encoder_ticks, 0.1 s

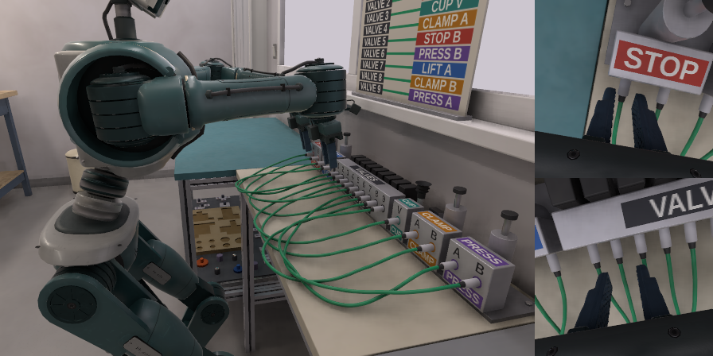R joints 93 -2 -95 72 -97 82 -106, 507 86 901, 21 1 -98, 1 -100 -1, 28. L joints 94 60 -100 95 84 -73 37, 522 332 880, 22 -1 -98, 0 -100 1, 20. Torso joints 332. Base. Camera 140 -765 1184, 20 92 -34, 98 -22 0
3108,2023,968,2862,942,2985,844,28,3116,2732,915,3134,3004,1215,2467,20,332,0,0,2048

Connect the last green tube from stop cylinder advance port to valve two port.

3130,2106,977,2986,953,3005,886,64,3138,2762,928,3181,3010,1183,2480,60,332,0,0,2048
